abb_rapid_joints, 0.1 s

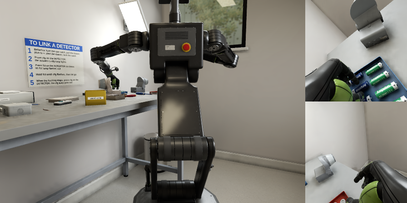R joints 66 40 -67 127 36 -69 111, 466 -4 1038, 13 69 -71, 98 -19 0, 23, tips 15 20 125, 15 73 126, 6 44 74, -10 40 66, -21 39 60. L joints 71 59 -80 60 107 -48 -39, 586 437 879, 0 1 -100, -88 48 1, 8, tips 15 -30 125, 15 -63 125, 6 -44 75, -10 -40 66, -22 -39 59. Torso joints 428. Base. Camera -1201 132 988, 99 0 -12, 0 -100 -1
T_ROB_R: MoveAbsJ [65.5,39.9,-67.1,127.5,36.4,-69.2,110.6], vmax, fine, tool0;
T_ROB_R: g_MoveTo 22.8;
T_ROB_R: Set_thumb [14.8,20.5,124.7];
T_ROB_R: Set_index [15.4,72.9,125.8];
T_ROB_R: Set_middle [6.5,43.7,74.2];
T_ROB_R: Set_ring [-9.8,40.3,65.8];
T_ROB_R: Set_little [-21.5,38.9,60.0];
T_ROB_L: MoveAbsJ [71.3,58.9,-80.5,59.7,107.0,-48.2,-38.6], vmax, fine, tool0;
T_ROB_L: g_MoveTo 8.4;
T_ROB_L: Set_thumb [14.7,-29.9,124.6];
T_ROB_L: Set_index [15.3,-62.9,125.4];
T_ROB_L: Set_middle [6.4,-43.7,74.7];
T_ROB_L: Set_ring [-9.9,-40.0,65.7];
T_ROB_L: Set_little [-21.7,-39.2,59.3];
Set_torso [428.3];
Set_base [0.0,0.0,0.0];

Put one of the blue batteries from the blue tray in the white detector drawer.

T_ROB_R: g_MoveTo 23.0;
T_ROB_R: Set_thumb [14.9,20.4,124.7];
T_ROB_R: Set_index [15.3,73.1,125.8];
T_ROB_R: Set_middle [5.7,43.9,74.6];
T_ROB_R: Set_ring [-9.8,40.3,65.6];
T_ROB_R: Set_little [-20.9,38.8,59.3];
T_ROB_L: MoveAbsJ [70.7,58.5,-80.3,59.1,107.2,-47.9,-39.2], vmax, fine, tool0;
T_ROB_L: g_MoveTo 8.6;
T_ROB_L: Set_index [15.1,-63.4,125.5];
T_ROB_L: Set_middle [6.3,-43.8,74.2];
T_ROB_L: Set_ring [-10.0,-40.5,66.0];
T_ROB_L: Set_little [-20.7,-39.1,60.0];
Set_base [-0.1,0.0,0.0];
